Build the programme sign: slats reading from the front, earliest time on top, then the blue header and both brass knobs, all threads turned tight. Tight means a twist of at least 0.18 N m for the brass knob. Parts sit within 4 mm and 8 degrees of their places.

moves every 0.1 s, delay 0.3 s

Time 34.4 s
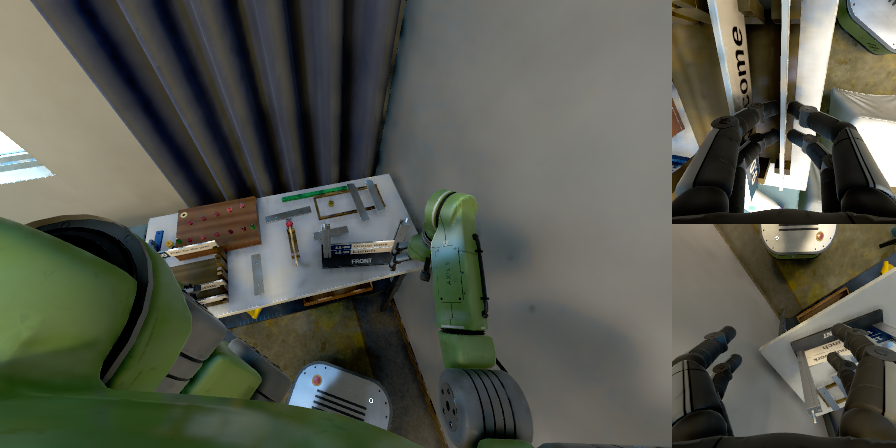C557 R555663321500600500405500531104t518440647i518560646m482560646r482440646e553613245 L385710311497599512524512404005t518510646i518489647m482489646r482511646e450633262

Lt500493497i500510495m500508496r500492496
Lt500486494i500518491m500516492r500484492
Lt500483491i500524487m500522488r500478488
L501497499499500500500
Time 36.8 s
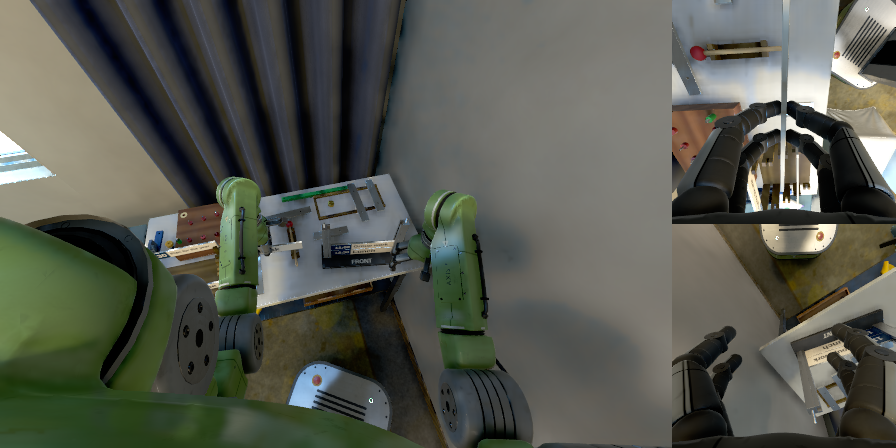C557 R555663321500600500405500531104t518440647i518560646m482560646r482440646e553613245 L449677344499600500516500401000t518507646i518492646m482492646r482508646e457622267

L552486496500502499500
L550484495
L549480497500501499500
L548477501500502499500
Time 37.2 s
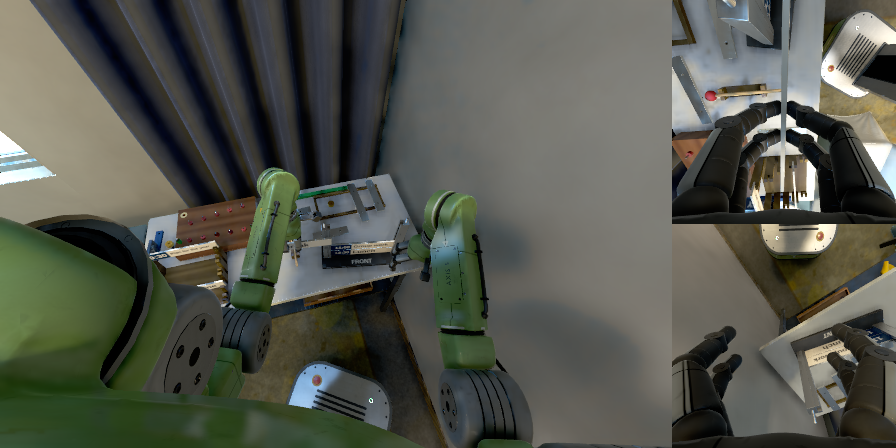C557 R555663321500600500405500531104t518440647i518560646m482560646r482440646e553613245 L472672345499600500513500401000t518507646i518492646m482492646r482508646e460619269

L547476507500502499500
L546476512
L546476515500502499500
L545477515e525485528
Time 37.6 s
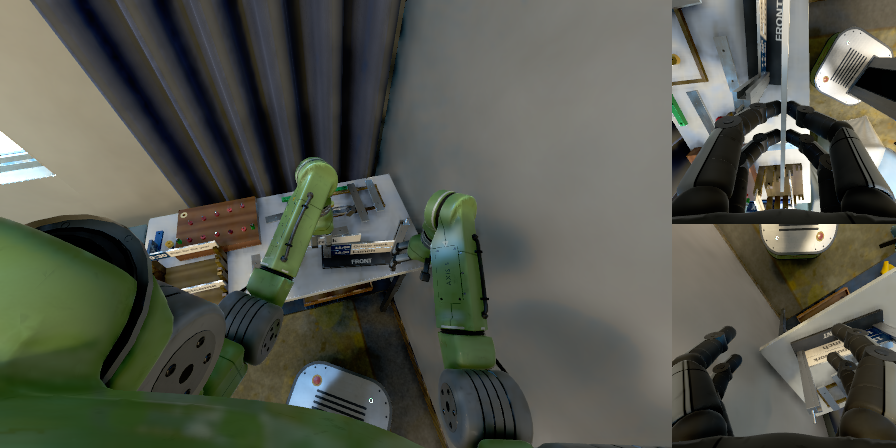C557 R555663321500600500405500531104t518440647i518560646m482560646r482440646e553613245 L493664345499600500511500401000t518507646i518492646m482492646r482508646e464614273

L545482516500502499500e526487528
L543490515501502499500e526489526
L529505510
L514517504
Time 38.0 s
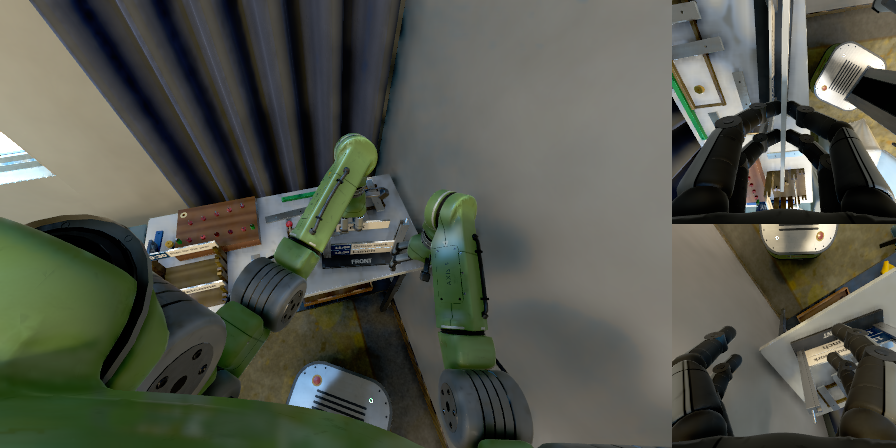C557 R555663321500600500405500531104t518440647i518560646m482560646r482440646e552613245 L513654351499600499508499400000t518507646i518492646m482492646r482508646e474607284

L504515500
hold
hold
hold
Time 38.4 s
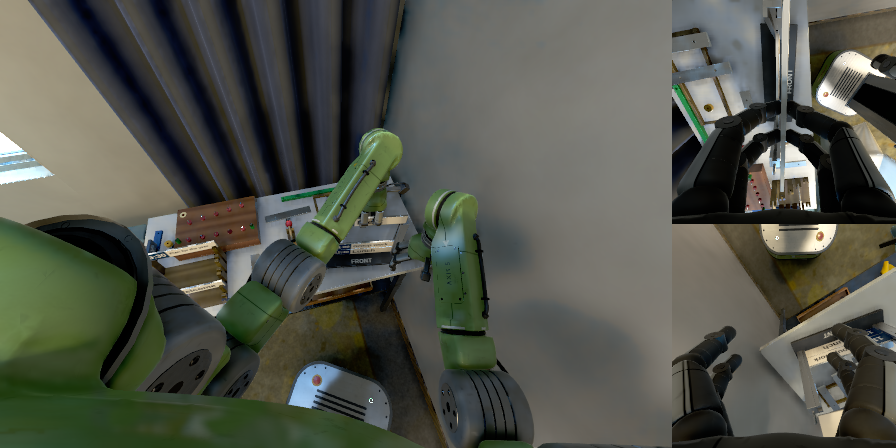C557 R555662320500600500405500531104t518440647i518560646m482560646r482440646e552612244 L524657355500600500507500400000t518507646i518492646m482492646r482508646e481605291

hold
hold
L499499504500500498500
L499498508501500496500
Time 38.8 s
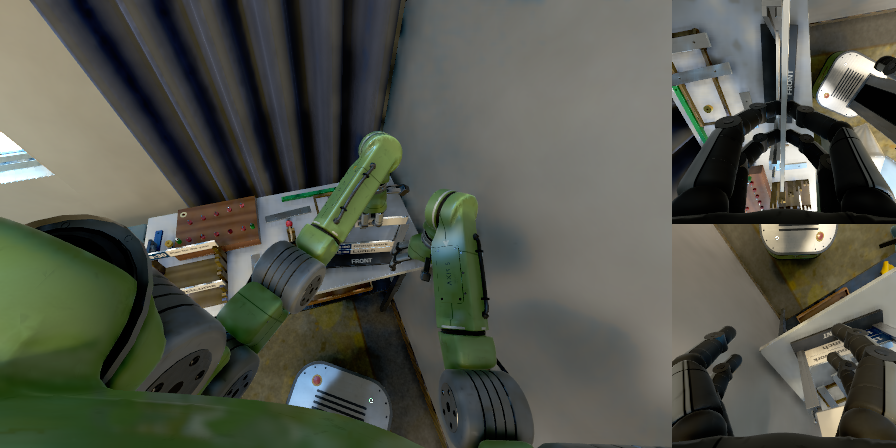C557 R555662321500600500405500531104t518440647i518560646m482560646r482440646e552613245 L524657355500600500507500400000t518507646i518492646m482492646r482508646e481606291

L499498508
L499500506
L499503503500500499500
L499505500
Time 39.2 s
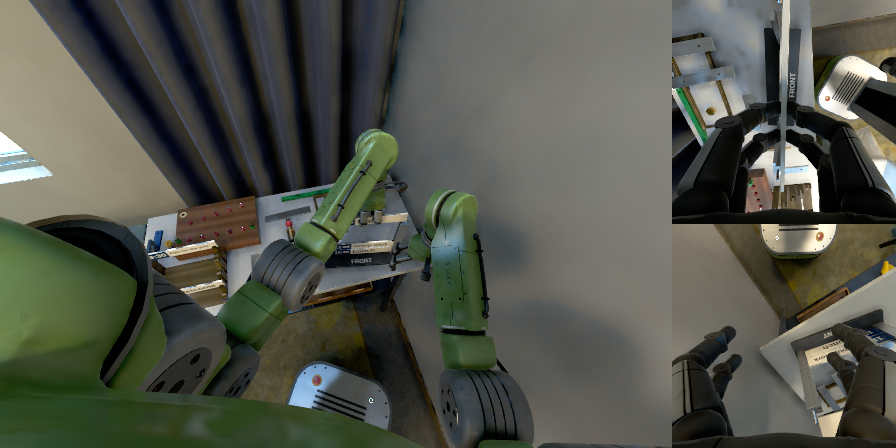C557 R555662321500600500405500531104t518440647i518560646m482560646r482440646e552613245 L524657357503600501507501400000t518507646i518492646m482492646r482508646e481606292

L499506499
L499506499501500499500
L497505499
L495504498500500500500
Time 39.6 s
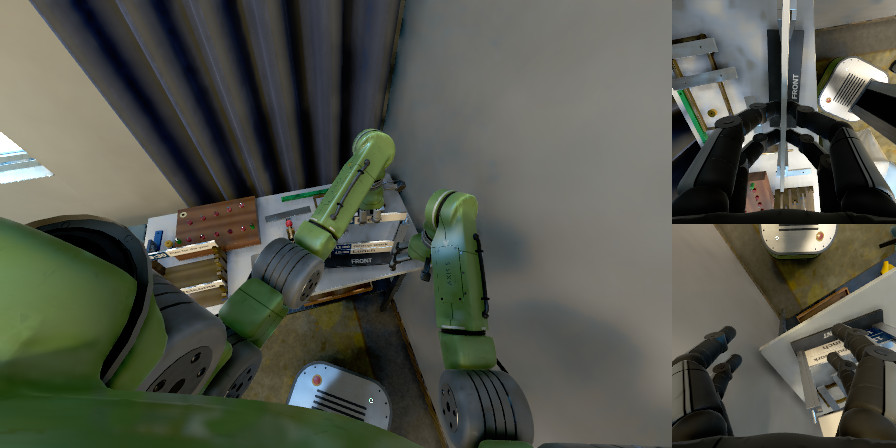C557 R555662321500600500405500531104t518440647i518560646m482560646r482440646e552613244 L524659359504600501507500400000t518507646i518492646m482492646r482508646e481606293

L496505498500500501500
L499507499500500503500
L501508499500500504500
L501508499500500504500
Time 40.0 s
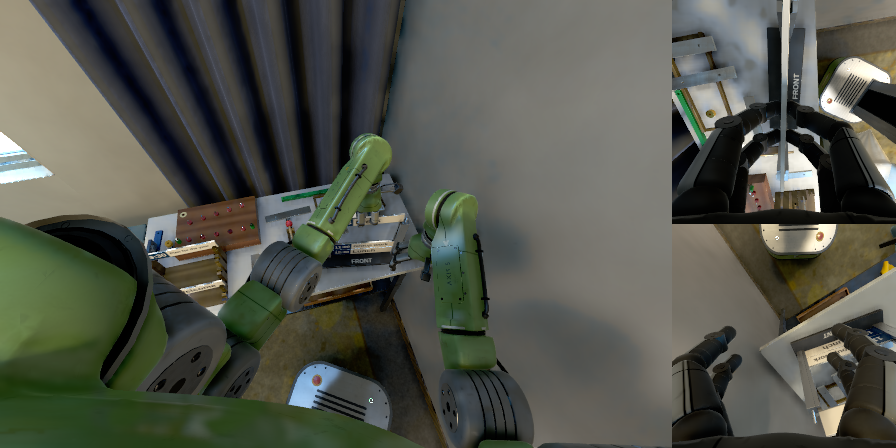C557 R555662321500600500405500531104t518440647i518560646m482560646r482440646e552613245 L523661359505600501507501400000t519507646i518492646m482492646r482508646e480608293

L501505499
hold
L499499499
hold
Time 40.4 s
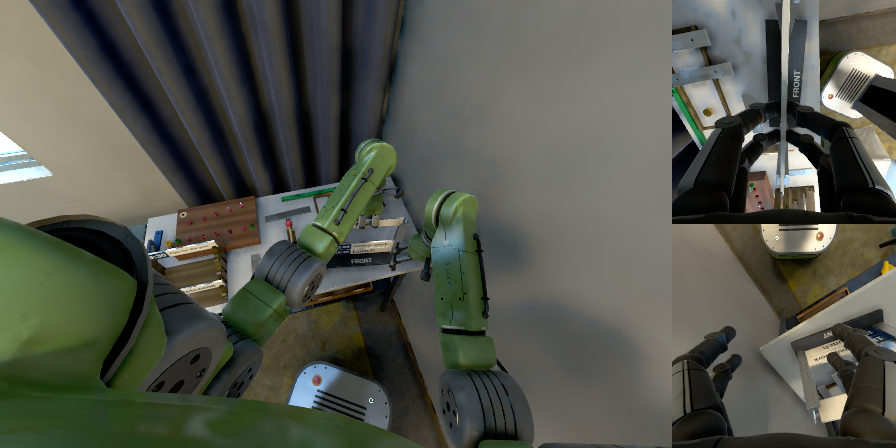C557 R555662321500600500405500531104t518440647i518560646m482560646r482440646e552613244 L523665359500600501507501400000t519507646i518492646m482492646r482508646e481608293

hold
hold
L500513499
L500526499
L500536499
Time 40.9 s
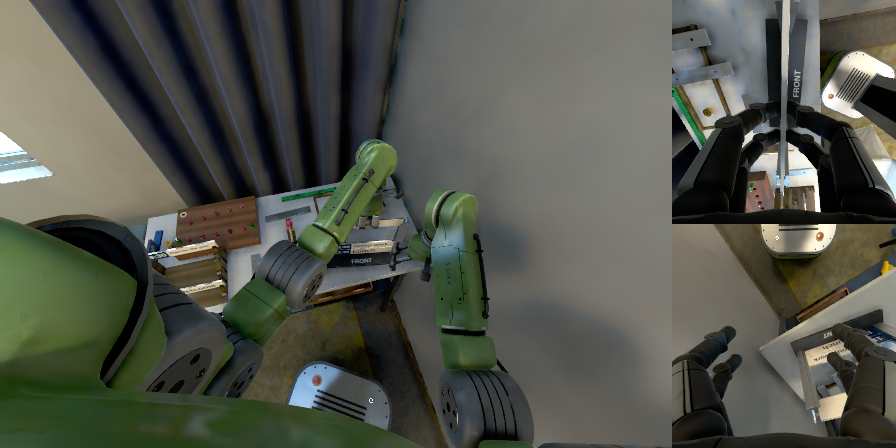C557 R555662321500600500405500531104t518440647i518560646m482560646r482440646e552613245 L523665359500600501507501400000t519507646i518492646m482492646r482508646e482608293

L500539499
L499536499
L499528499
L499519499
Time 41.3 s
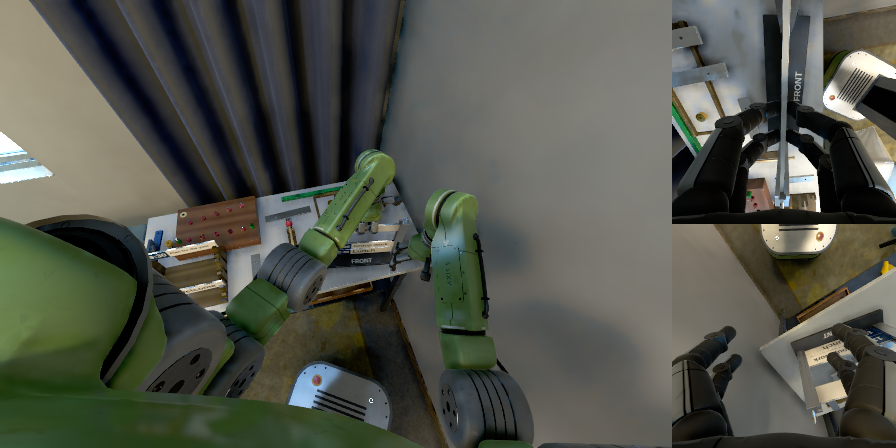C557 R555662321500600500405500531104t518440647i518560646m482560646r482440646e552613245 L523675359500600501507501400000t519508646i518492646m482492646r482508646e482612294

L499512499t500489495i500518492m500516493r500484493
L500506499t500496499i500506498m500506498r500494498
Lt500501500i500499500m500499500r500501500
Lt500501500m500499500r500501500
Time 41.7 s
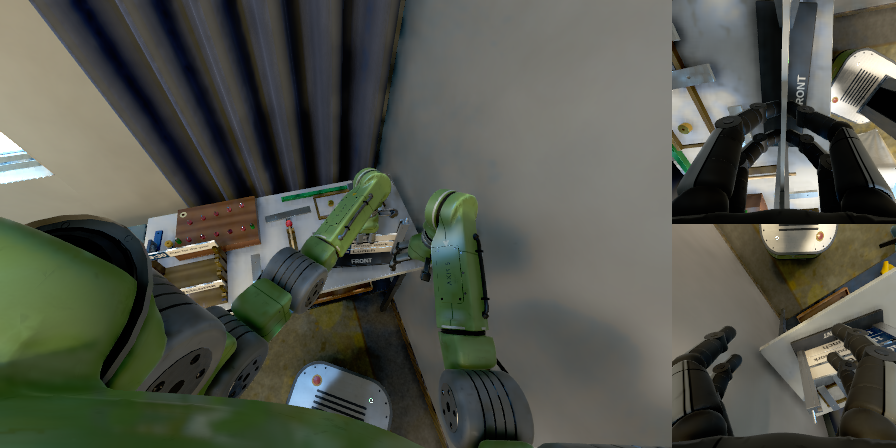C557 R555662321500600500405500531104t518440647i518560646m482560646r482440646e552613244 L523688359500600501507501400000t519508646i518492646m482492646r482508646e482616294

Lt500502499i500498499m500498499r500502499
Lt500502500i500498500m500498500r500502500
Lt500505500i500494500m500495500r500505500
Lt500505500m500495500r500505500
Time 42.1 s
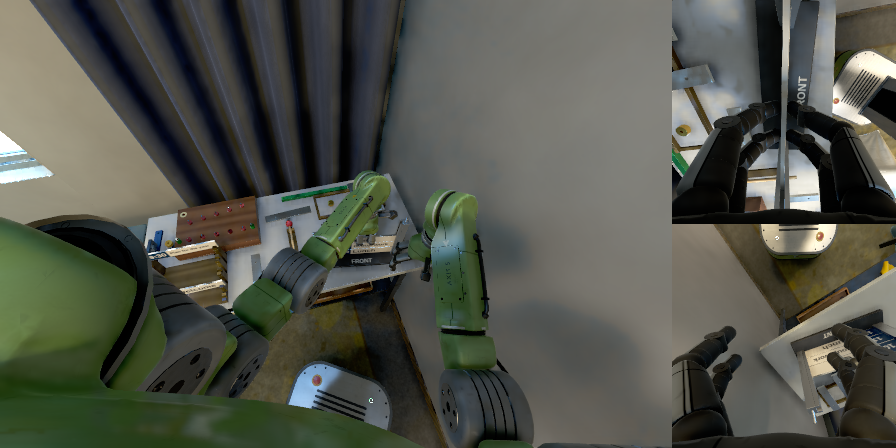C557 R555662321500600500405500531104t518440647i518560646m482560646r482440646e552613245 L523689359500600501507501400004t519509647i518490647m482490646r482510646e482617294

Li500496500m500496500r500504500
Lt500502500
Lm500499501
hold
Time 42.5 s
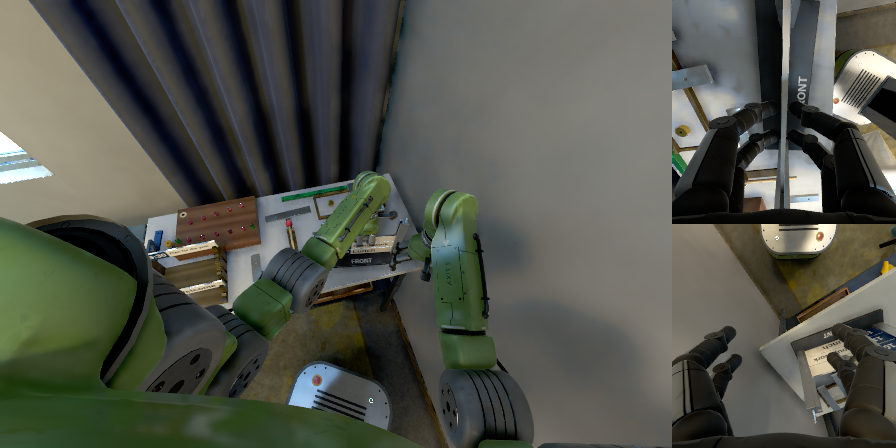C557 R555662321500600500405500531104t518440647i518560646m482560646r482440646e552613244 L523690359500600501507501400012t519514646i518486647m482486646r482513646e482617294

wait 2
L499483500
L499469504
L498472521
L496484539499499500500
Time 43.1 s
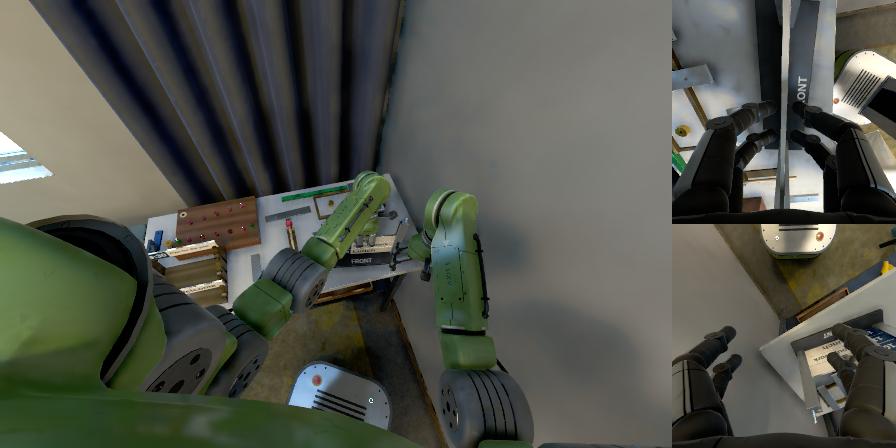C557 R555662321500600500405500531104t518440647i518560646m482560646r482440646e552613244 L523690359500600501507501400016t519516646i518484647m482484647r482515646e482617294

L492494549499498500500
L484502547500498500500
L468504531501498500500
Re500499501 L454501511501498500500e478511500
